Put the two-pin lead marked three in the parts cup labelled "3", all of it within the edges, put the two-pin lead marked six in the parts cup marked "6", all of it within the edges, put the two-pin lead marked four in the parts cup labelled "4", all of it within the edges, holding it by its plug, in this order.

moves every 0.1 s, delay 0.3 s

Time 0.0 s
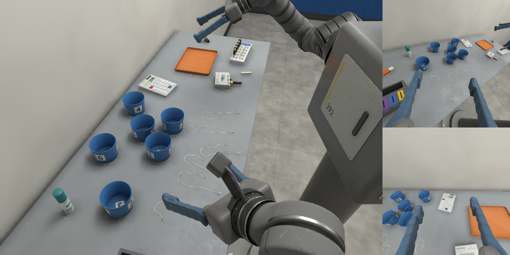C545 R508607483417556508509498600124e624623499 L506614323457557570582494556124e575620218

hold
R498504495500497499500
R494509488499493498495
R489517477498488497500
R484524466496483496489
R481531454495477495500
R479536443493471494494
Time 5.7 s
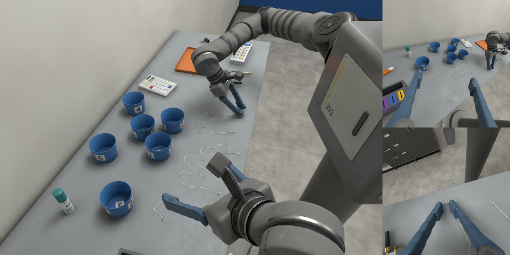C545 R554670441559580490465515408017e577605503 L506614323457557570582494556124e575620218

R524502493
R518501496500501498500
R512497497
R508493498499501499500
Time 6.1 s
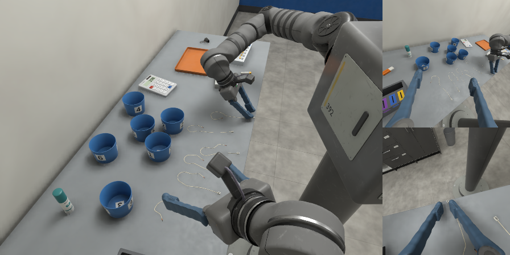C545 R562670436559580491465515407017e580605504 L506614323457557570582494556124e575620218

R507491494495500501500
R509490489491500503500
R512493486489500504500
R511495487489500504500
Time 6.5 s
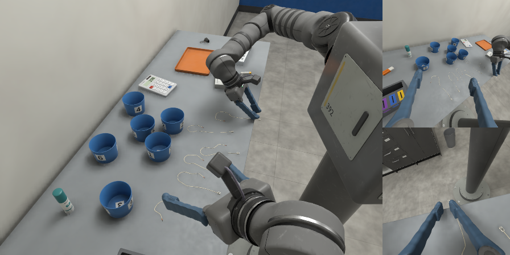C545 R567669435560580490464515408017e582604504 L506614323457557570582494556124e575620218

R508498491492500503500
hold
hold
hold
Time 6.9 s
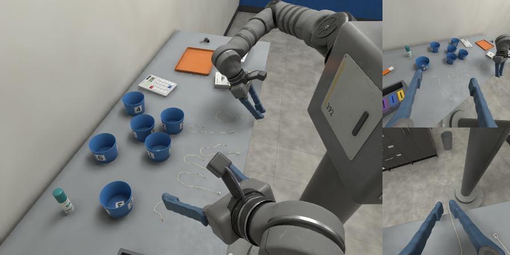C545 R570667432557580482464504407017e586600506 L506614323457557570582494556124e575620218

hold
hold
hold
hold
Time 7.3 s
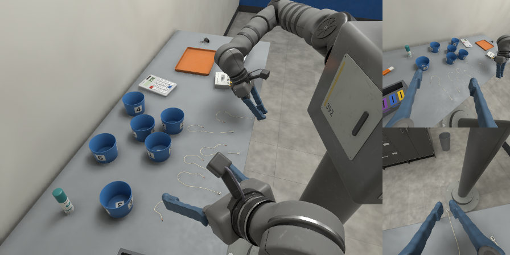C545 R571667431555581479464500407017e588598507 L506614323457557570582494556124e575620218

hold
hold
R501507500
R501514500
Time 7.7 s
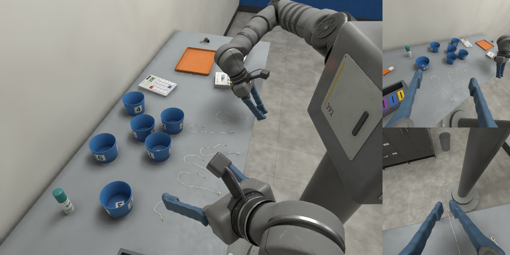C545 R571667431555581479464500407017e588598507 L506614323457557570582494556124e575620218

R501518500500501501500
R500517500
R500512501
R500508500
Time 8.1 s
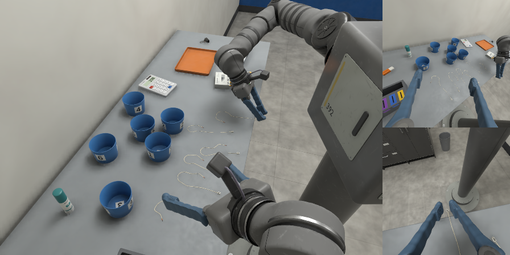C545 R571668431556580479464500407017e588599507 L506614323457557570582494556124e575620218

hold
hold
hold
R500500500500500500483
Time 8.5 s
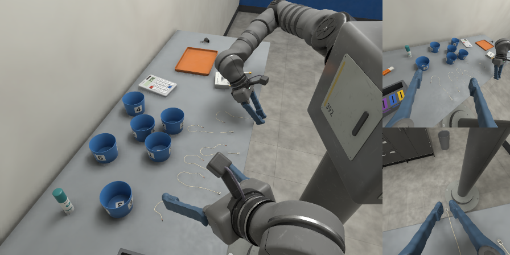C545 R571673431555581478464500407017e588600507 L506614323457557570582494556124e575620218

hold
hold
hold
hold
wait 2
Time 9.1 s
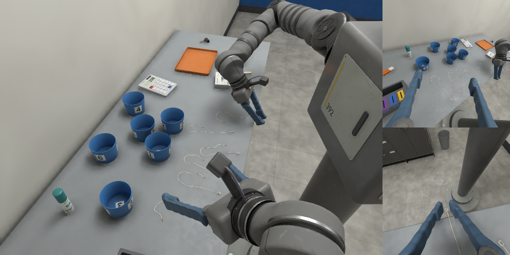C545 R572673431555581478464500407013e588600507 L506614323457557570582494556124e575620218

hold
hold
R498495501
R496490502
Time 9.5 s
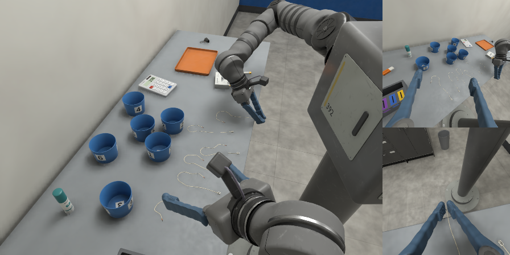C545 R572673431555581478464500407004e588600507 L506614323457557570582494556124e575620218

R492481503
R489474503
R484466503500502500500
R480458504500505499500
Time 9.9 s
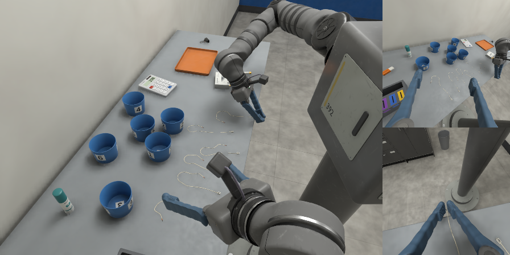C545 R571671431555581478464500407004e588600507 L506614323457557570582494556124e575620218

R476449504500508499500
R473443503499511499500
R471438501499514499500
R471436500499516499500
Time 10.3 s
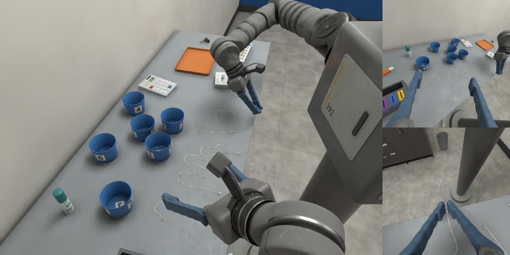C545 R565660432554581477461500408004e588597507 L506614323457557570582494556124e575620218

R471435499499519499500
R471434497498521499500
R470435495498523499500
R469436492498524499500
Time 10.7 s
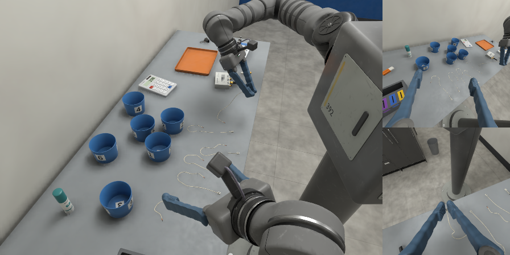C545 R556640432550581469447500415004e587593508 L506614323457557570582494556124e575620218

R467441487498524499500
R464446482498523499500e469511491
R461454476498522499500
R458462470498521499500
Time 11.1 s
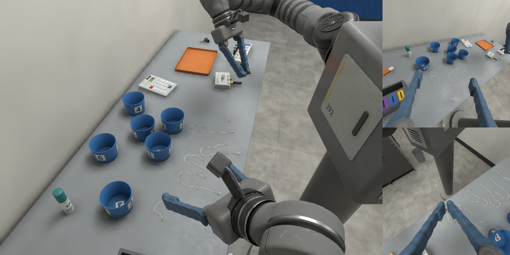C545 R546620431540580456427499431004e585590507 L506614323457557570582494556124e575620218

R456470463499519499500
R454478457499518499500
R452486451499516500500
R451492448498515500500
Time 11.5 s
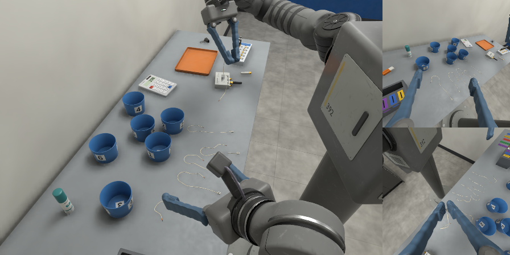C545 R532604421528579446412499453004e569595502 L506614323457557570582494556124e575620218

R451495447498515501500
R451498446499515501500
R451499446499514501500
R451499445499514501500e456508457
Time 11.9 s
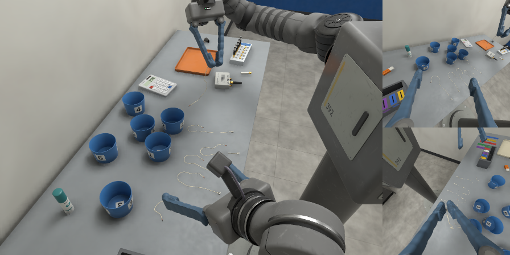C545 R519600407520579442406500466004e555598494 L506614323457557570582494556124e575620218

R451500445499514500500
R451500445499514501500
R451500445499514501500
R451500446499514501500
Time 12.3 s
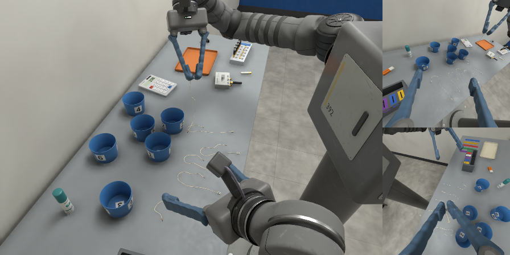C545 R504600390511578439402500481004e540600481 L506614323457557570582494556124e575620218

R451500446499514501500
R451500446499514501500e473499451
R451500446499514501500
R450501446499514501500
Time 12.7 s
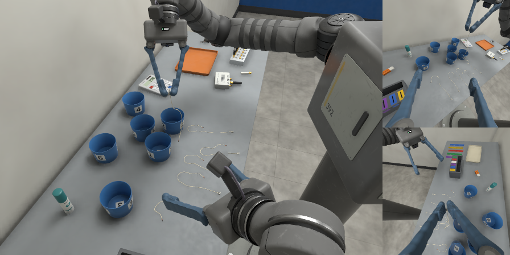C545 R488599372503578438400500496004e528600466 L506614323457557570582494556124e575620218

R451501446499514501500
R451501447499514501500
R455500450499513501500
R459500455499512501500
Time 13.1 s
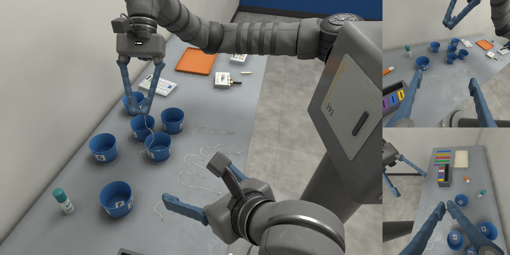C545 R473599354494578437401501510004e520598450 L506614323457557570582494556124e575620218

R464500462499510501500e492493458
R470501469499508501500
R477501476500506501500
R483501483500505502500
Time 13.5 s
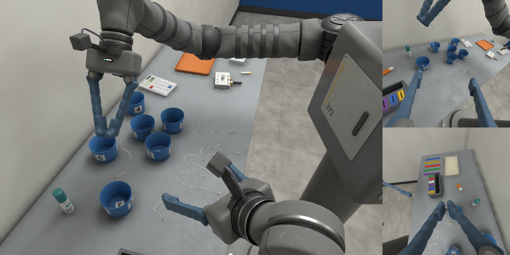C545 R459599338486577438403501524004e515594433 L506614323457557570582494556124e575620218

R490501490
hold
hold
hold
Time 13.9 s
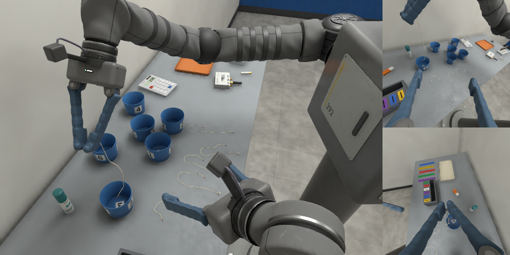C545 R452599330481577439405500530004e513592423 L506614323457557570582494556124e575620218

hold
hold
hold
hold
